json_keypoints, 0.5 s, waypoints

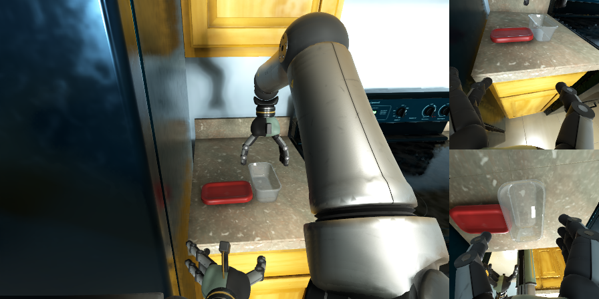R 451 -661 1030, -17 16 -97, -72 -69 1, 117, tips 0 -68 145, 23 65 147, 0 66 146, -23 66 146. L 332 -353 957, 47 -78 -42, -85 -52 1, 112, tips 0 66 145, 23 -103 129, 0 -64 147, -23 -103 129. Camera 114 -73 1452, 57 -65 -50, -76 -66 0
{"right": {"points": [471.1, -680.4, 1146.9, 500.5, -613.6, 1029.7, 402.0, -708.2, 1030.7], "thumb": [0.0, -68.0, 144.8], "index": [23.0, 65.4, 146.8], "middle": [0.0, 66.3, 146.4], "ring": [-23.0, 66.3, 146.4]}, "left": {"points": [275.5, -260.2, 1007.3, 276.1, -387.7, 957.5, 388.4, -319.0, 956.7], "thumb": [0.0, 65.8, 144.7], "index": [23.0, -102.7, 128.8], "middle": [0.0, -63.6, 146.5], "ring": [-23.0, -102.7, 128.8]}}

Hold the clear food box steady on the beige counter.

{"right": {"points": [468.0, -680.5, 1114.4, 494.0, -616.0, 997.2, 401.8, -706.1, 998.1], "thumb": [0.0, -61.3, 146.1], "index": [23.0, 62.8, 147.3], "middle": [0.0, 62.3, 147.1], "ring": [-23.0, 62.2, 147.1]}, "left": {"points": [275.6, -260.0, 1007.3, 276.3, -387.5, 957.6, 388.4, -318.9, 956.8], "thumb": [0.0, 65.7, 144.4], "index": [23.0, -102.9, 128.5], "middle": [0.0, -63.6, 147.1], "ring": [-23.0, -102.9, 128.5]}}
